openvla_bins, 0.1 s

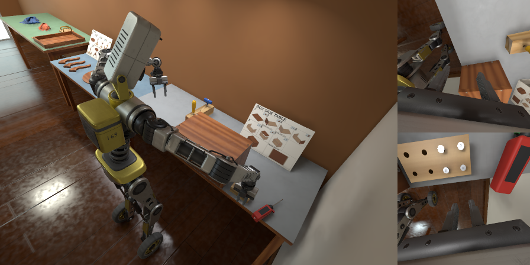R 224 362 1084, -13 81 57, 83 40 -39, 24. L -257 -250 1369, 4 92 39, 93 -17 32, 60. Base. Camera 1780, 9 -74 -66

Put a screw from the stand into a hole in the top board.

134 112 131 134 133 131 55 128 128 128 128 128 128 140 128 128 128
